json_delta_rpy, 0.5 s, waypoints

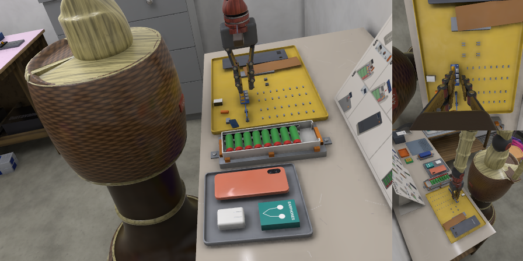R 379 64 817, 0 0 -100, 100 8 0, 17. Camera 435 -822 1314, -20 79 -58, 98 11 -19

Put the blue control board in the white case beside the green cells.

{"arm": {"position": {"x": 0.5, "y": -0.3, "z": -22.8}, "rotation": {"roll": 0.1, "pitch": 0.0, "yaw": 0.0}}}
